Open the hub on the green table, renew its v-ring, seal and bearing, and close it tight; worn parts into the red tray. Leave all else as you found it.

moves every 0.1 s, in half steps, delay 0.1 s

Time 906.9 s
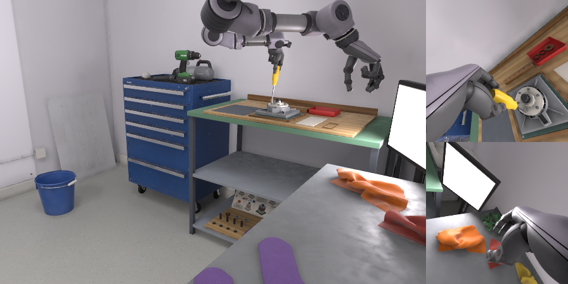C517 R613530502500600500600500498041t515519624i523575626m505575625r489540566l473538559e509480490 L586535698486598513455505411019t516472624i522436625m505439625r488457556l472460550e504493646

L497508501500522504500
L497504501495548506500
L496504500494560508500
L495504502491562509500
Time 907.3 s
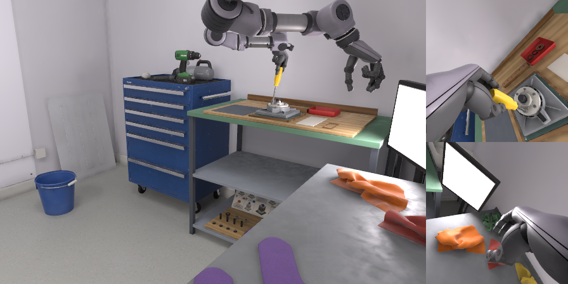C517 R614530502500600500600500498041t515519624i523575626m505575625r489540566l473538559e509480490 L588536696483597518441505420019t515472624i522436625m505439625r488457556l472460550e503492645

L495504502491562509500
L494504504492564507500
L485504513487560501500
L478502525480558495500
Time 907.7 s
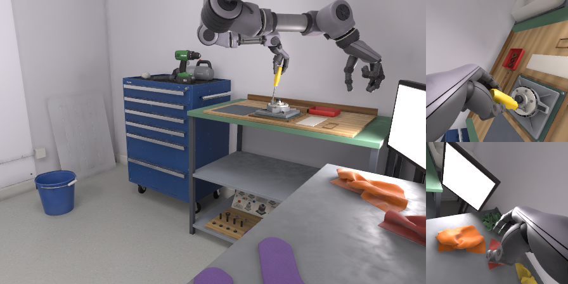C517 R614530502500600500600500498041t515519624i523575626m505575625r489540566l473538559e509480490 L588536697486597520411497454019t515472624i522436625m505439625r488457556l472460550e495491654

L472502529477556492500
L472502527478558490500
L479504517484558493500
L490504507492556499500
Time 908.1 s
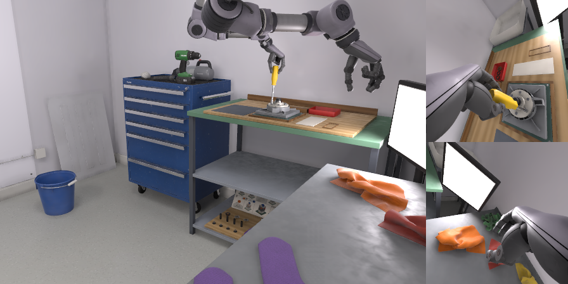C517 R614530502500600500600500498041t515519624i523575626m505575625r489540566l473538559e509480490 L584535702497599511400498495019t515472624i522436625m505439625r488457556l472460550e482480680

L496506498496536500500
L497506497497514501500
hold
hold
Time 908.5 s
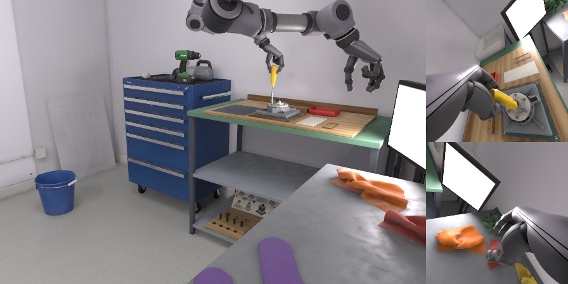C517 R614530502500600500600500498041t515519624i523575626m505575625r489540566l473538559e509480490 L583535703501600508402499521019t515472624i522436625m505439625r488457556l472460550e481473691

hold
L496500500
L498494499500492500500
L500494500500452500500
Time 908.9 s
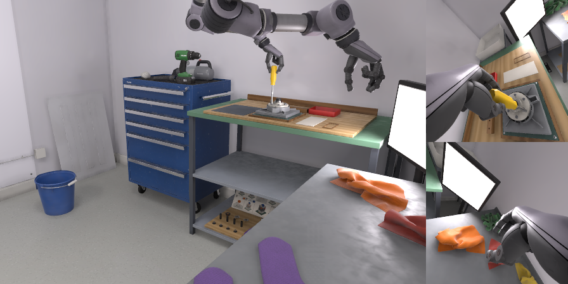C517 R614530502500600500600500498041t515519624i523575626m505575625r489540566l473538559e509480490 L583535703500600508402499521019t515472624i522436625m505439625r488457556l472460550e481473691

L501496498500408500500
L500498496500384500500
L503498499501380498500
L503498503503378499500
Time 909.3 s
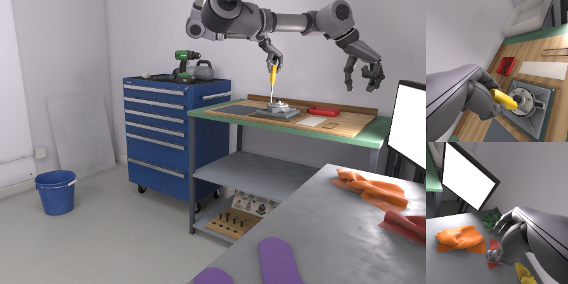C517 R613530502500600500600500498041t515519624i523575626m505575625r489540566l473538559e509480490 L582535703495600506410498457019t515472624i522436625m505439625r488457556l472460550e481482676

L502498501502386501500
L503498499502428501500
L502498501502472501500
L497500501
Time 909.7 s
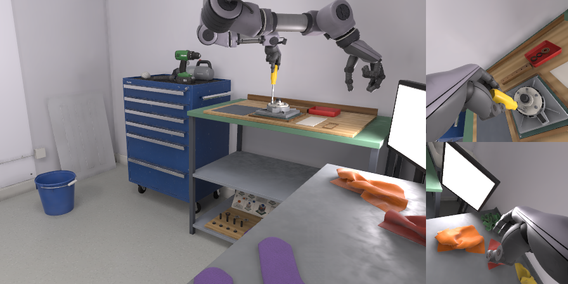C517 R614530502500600500600500498041t515519624i523575626m505575625r489540566l473538559e509480490 L583534703493600502455499411019t515472624i522436625m505439625r488457556l472460550e495491657

hold
hold
hold
L466504498502500481500
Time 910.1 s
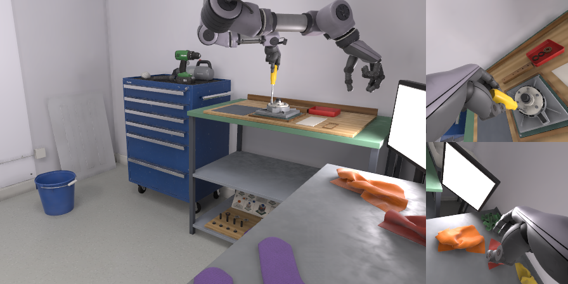C517 R613530502500600500600500498041t515519624i523575626m505575625r489540566l473538559e509480490 L582534703493600502455499411019t515472624i522436625m505439625r488457556l472460550e496491657

L437506494505500465500
L440512493502500472500
L480508495501504487500
L504504500503526497500
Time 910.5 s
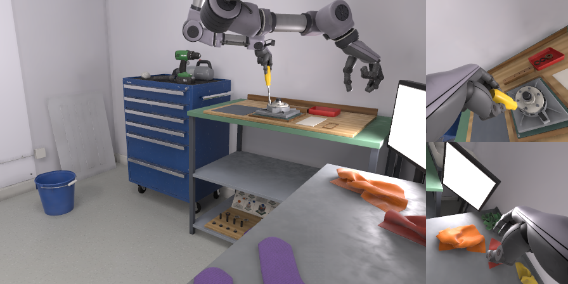C517 R613531502500600500600500498041t515519624i523575626m505575625r489540566l473538559e509480490 L574536702510599504456508411019t515472624i522436625m505439625r488457556l472460550e479487657

L503504499508548501500
L500504500511560500500
L503504497511562500500
L501504498511562500500
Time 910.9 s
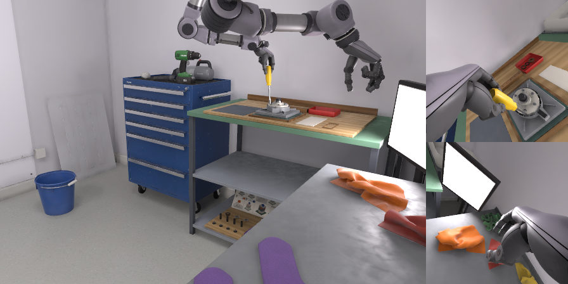C517 R613530502500600500600500498041t515519624i523575626m505575625r489540566l473538559e509480490 L575536702511599507428513432019t515471624i522436625m505439625r488457556l472460550e473484663

L503504499510564502500
L515502500507560510500
L530502502505560518500
L539502502501558522500
